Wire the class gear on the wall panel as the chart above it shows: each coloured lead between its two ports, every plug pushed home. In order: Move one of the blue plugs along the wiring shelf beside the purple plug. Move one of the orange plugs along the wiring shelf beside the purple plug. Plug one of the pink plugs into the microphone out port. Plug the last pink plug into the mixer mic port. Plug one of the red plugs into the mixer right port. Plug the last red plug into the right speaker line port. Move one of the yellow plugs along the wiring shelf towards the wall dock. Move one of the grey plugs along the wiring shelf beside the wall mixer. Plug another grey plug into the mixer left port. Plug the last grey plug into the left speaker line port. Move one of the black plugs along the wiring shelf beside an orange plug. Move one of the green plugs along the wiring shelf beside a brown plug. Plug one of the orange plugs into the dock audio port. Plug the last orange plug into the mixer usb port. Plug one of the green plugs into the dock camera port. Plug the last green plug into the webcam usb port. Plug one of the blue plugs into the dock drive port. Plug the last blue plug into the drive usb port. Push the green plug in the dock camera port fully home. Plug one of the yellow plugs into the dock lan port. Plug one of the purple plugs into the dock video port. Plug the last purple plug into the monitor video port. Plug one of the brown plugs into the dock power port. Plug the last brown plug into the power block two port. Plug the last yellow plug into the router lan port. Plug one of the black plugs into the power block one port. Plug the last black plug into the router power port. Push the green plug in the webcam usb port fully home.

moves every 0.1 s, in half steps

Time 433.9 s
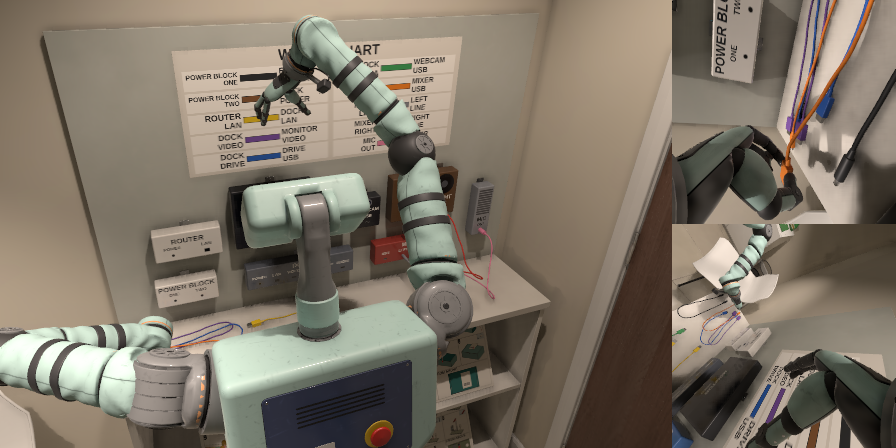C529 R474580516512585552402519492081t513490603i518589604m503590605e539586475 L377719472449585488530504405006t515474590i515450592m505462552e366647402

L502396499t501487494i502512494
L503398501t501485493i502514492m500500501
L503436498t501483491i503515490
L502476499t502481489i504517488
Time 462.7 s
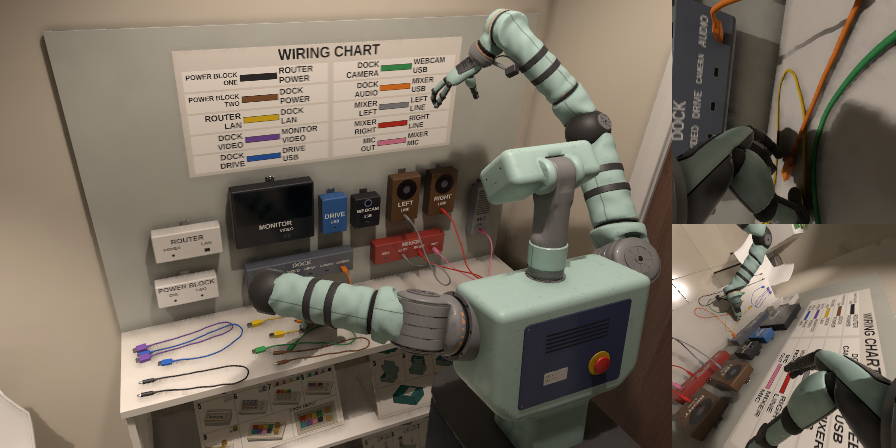C529 R576580554512585552402519493081t513490603i518589604m503590605e641586513 L477731524449586498510503401027t514489590i514435592m505464562e470649450

L502496492
L502498492t502498499
L502498492t501499499
L503496493t501499499
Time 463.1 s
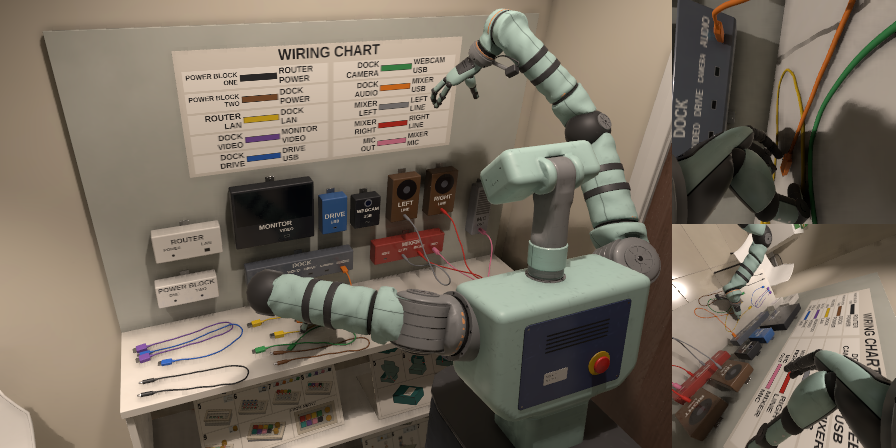C529 R576580554512585552402519493081t513490603i518589604m503590605e641586513 L477731522449586498510504401024t515486590i514435592m505464562e470649449

L501494494
L501490497
L502486499
L503484501t499501501
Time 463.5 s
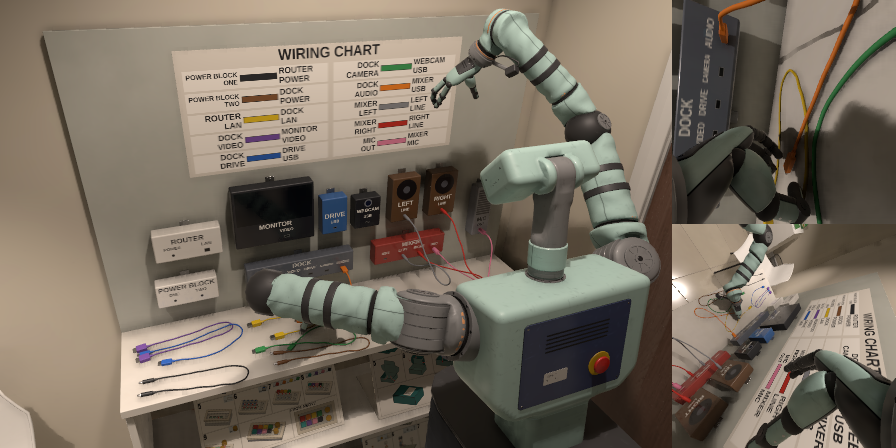C529 R576580554512585552402519493081t513490603i518589604m503590605e641586513 L477730522449586498510504401024t515486589i514435592m505464562e470648448

L503488501t498500501
hold
hold
hold
L503496501500504500500t500496500i500505500
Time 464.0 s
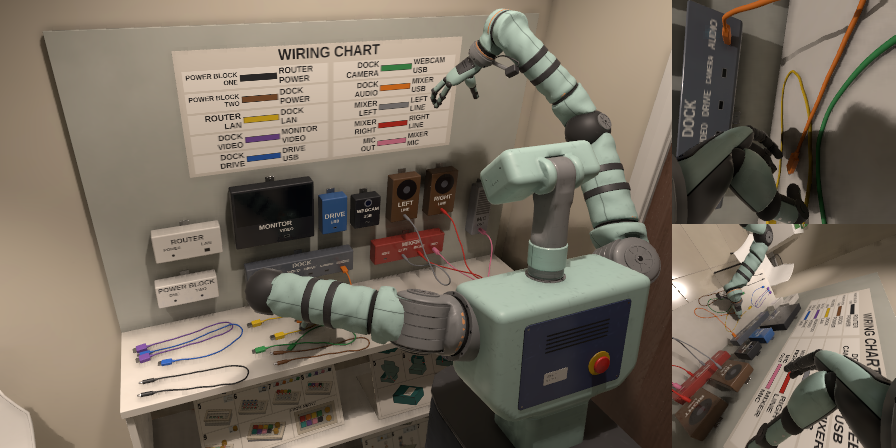C529 R576580554512585552402519493081t513490603i518589604m503590605e641586513 L477729522449586498510504401024t513486590i514435592m505464562e470648448

L502496503500506500500
L503498505499506503500t500496500i500505500
L503498505499508503500i501505500
L503496505501508502500i500505500
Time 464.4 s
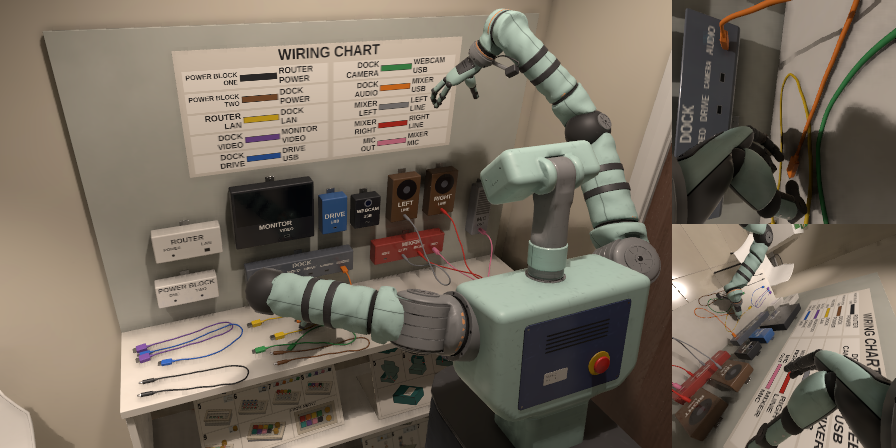C529 R576580554512585552402519493081t513490603i518589604m503590605e641586513 L477729523448585500505503400018t514482590i514441592m505464562e470648448

L502496503500508500500t501498500
L502498503500508500500t501497500i500502500
L502498503501506502500t501496500
L504496502t500499500i500502499
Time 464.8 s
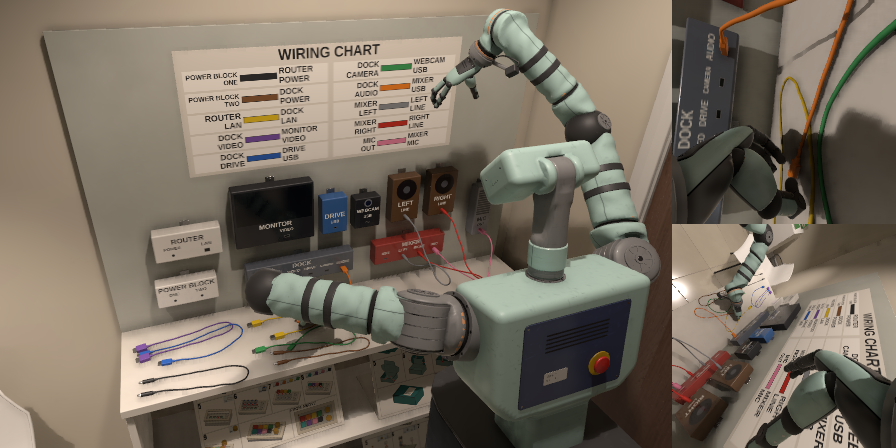C529 R576580554512585552402519493081t513490603i518589604m503590605e641586513 L477729524447585504499504400012t514479591i514445592m505464562e469648448

Lt500496498i501506497m500500498
Lt500500499i500501500m499500500
Lt500499500i500498500m500500501
L502498499m500500501
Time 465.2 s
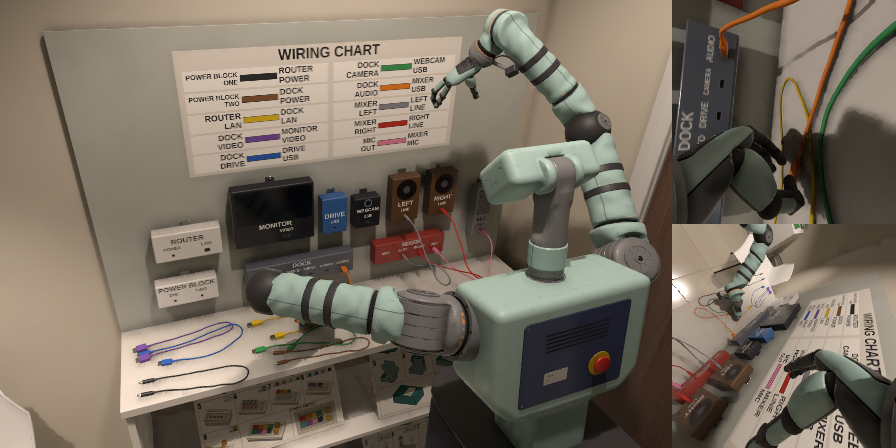C529 R576580554512585552402519493081t513490603i518589604m503590605e641586513 L478729525447585504499504400009t514477590i515447591m505464562e470648448

L501504497
L502508496498502501500
L503508498
L502508499
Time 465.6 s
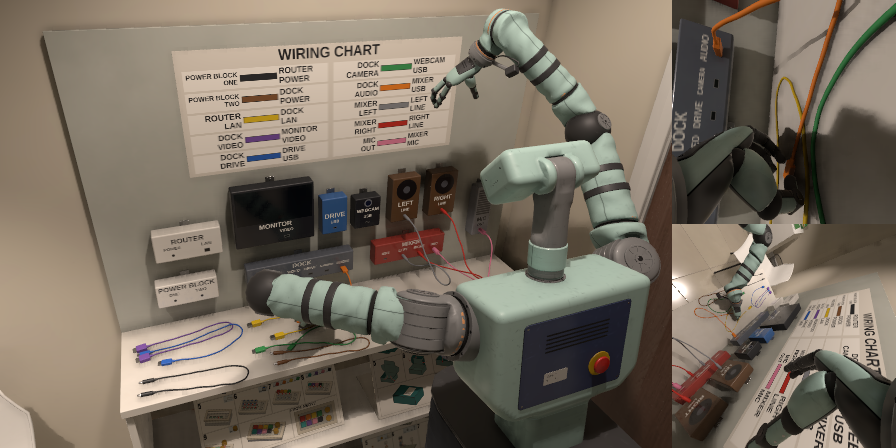C529 R576580554512585552402519493081t513490603i518589604m503590605e641586513 L478731525447585504498503400010t514477590i515445591m505464562e470649448

hold
Li500500501
Lt501500501
hold
Lt501498501i500502501
Lt501496500i500505500
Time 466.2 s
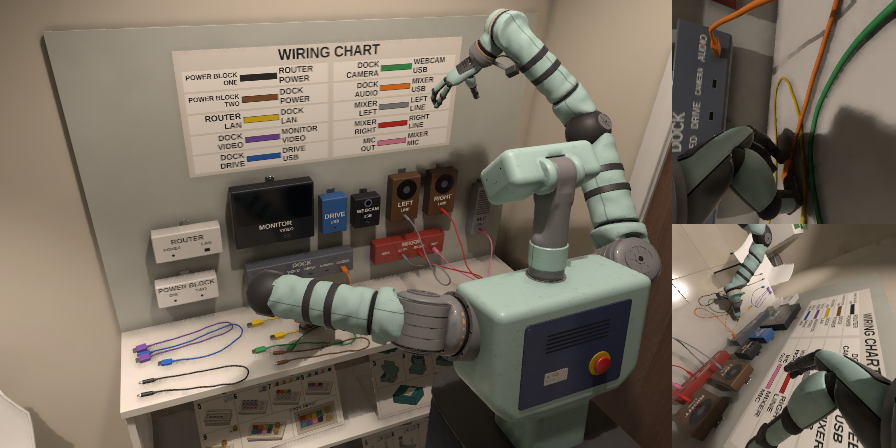C529 R576580554512585552402518493081t513490603i518589604m503590605e641586513 L478731525447585504498503400009t514476590i515445592m505464562e470649448

hold
Lt501497500i501505500
Li501505500
hold
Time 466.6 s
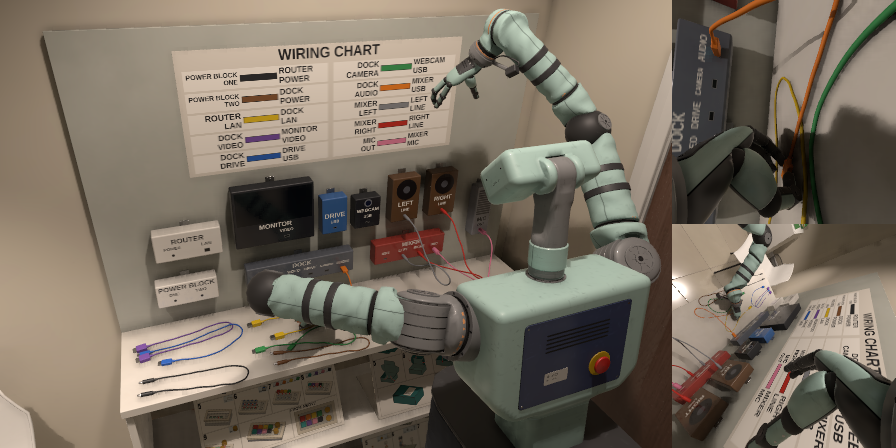C529 R576580554512585552402519493081t513490603i518589604m503590605e641586513 L478731525447585504498503400004t514473590i515450592m505464562e470649448

Lt500501500i500501500
Lt501497498i501504498m500500498
Lt501493496i501508495m500500497
Lt501491496i501509495
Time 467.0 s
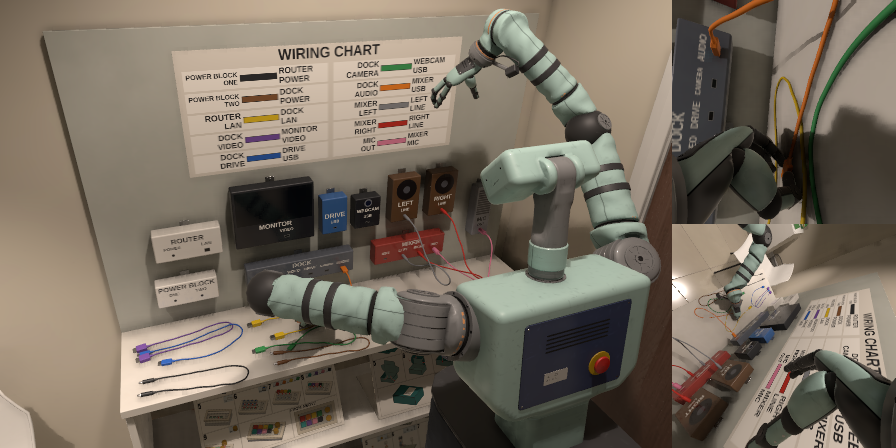C529 R576580554512585552402519493081t513490603i518589604m503590605e641586513 L478731525447585504498503400003t515472589i515451591m505464560e470649448

Lt501490496i502510496m500500497
Lm500500497
hold
Li501510495m500500497
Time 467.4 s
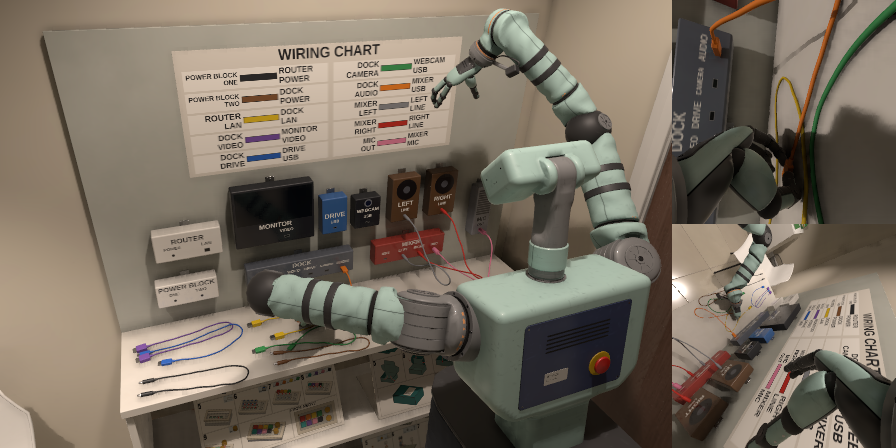C529 R576580554512585552402518493081t513490603i518589604m503590605e641586513 L478731525447585504498503400002t515472590i517451591m505464557e470649448

hold
L502502496t502489495i500511494m500500497
L502494496500500500500t503483490i501516489
L502482496t503480488i501518487m500499498
